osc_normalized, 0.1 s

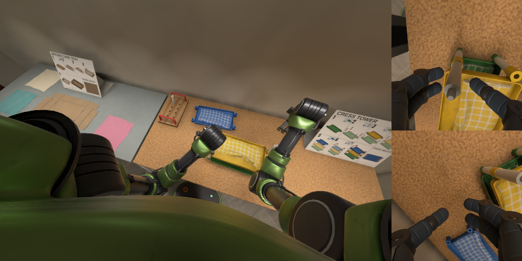R 536 -371 251, 0 1 -100, -86 50 0, 21, tips 0 -20 145, 12 18 146, -12 18 147. L 358 -15 206, -7 -3 -100, 100 -6 -7, 37, tips 0 28 145, 12 -27 146, -12 -27 146. Base. Camera 95 13 870, 45 10 -89, 22 -97 0

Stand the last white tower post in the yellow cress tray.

[0.000, 0.000, 0.000, 0.000, 0.000, 0.000, 0.67, 0.000, 0.000, 0.000, 0.000, 0.000, 0.000, 0.000, 0.000, 0.000, -0.001, 0.000, 0.016, 0.000, 0.000, 0.000, 0.41, 0.000, 0.000, 0.000, 0.000, 0.000, 0.000, 0.000, 0.000, 0.000, 0.000, 0.000, 0.000]
